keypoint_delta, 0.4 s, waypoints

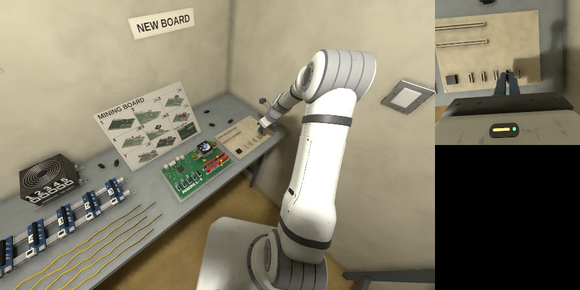R 240 627 623, -16 95 27, 78 -5 63, 6. Base. Head 11 51. Camera 694, 0 78 63, 100 0 0

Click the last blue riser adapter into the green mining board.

R354474398528502513519499505 B500500500
